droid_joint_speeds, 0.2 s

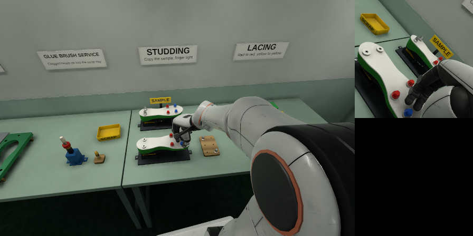R joints 9 -7 135 34 25 -64, 522 0 148, 0 -1 -100, 96 26 0, 22, tips 21 45 177, 34 88 178, 9 88 178, -14 57 93, -30 55 85. Torso joints 538. Base. Camera 22 138 761, 73 -17 -67, -22 -97 0

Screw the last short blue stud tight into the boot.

[0.27, 0.21, -0.22, 0.39, 0.75, -1.61, 0.84, 0.000, 0.000, 0.000, 0.000, 0.000, 0.000, 0.000, 0.000, 0.000, 0.000, 0.000, 0.000, 0.000, 0.000, 0.000, 0.000, 0.000, 0.000, 0.00]
